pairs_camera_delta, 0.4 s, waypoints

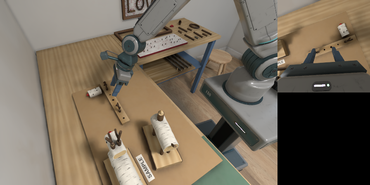R -111 -18 655, -42 69 59, -23 -71 67, 56. Camera 619, 1 -69 -72

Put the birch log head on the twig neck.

position x=-121 y=-20 z=+117 rotation rx=+5.5 ry=-4.5 rz=-22.4
